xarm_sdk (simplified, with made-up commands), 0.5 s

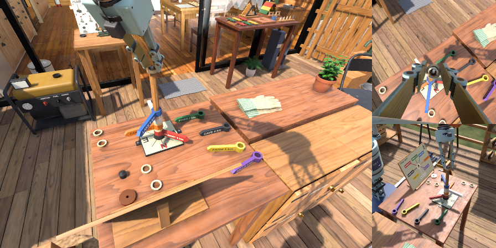R 918 9 365, 37 -36 -85, -70 -71 0, 39. Base. Camera 350 144 617, 66 -32 -68, -41 -91 3
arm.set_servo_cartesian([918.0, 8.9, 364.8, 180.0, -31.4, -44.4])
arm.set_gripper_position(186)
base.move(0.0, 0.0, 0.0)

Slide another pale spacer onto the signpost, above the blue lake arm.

arm.set_servo_cartesian([917.5, 9.0, 313.3, 180.1, -31.3, -44.4])
arm.set_gripper_position(0)
base.move(0.1, 0.1, 0.0)
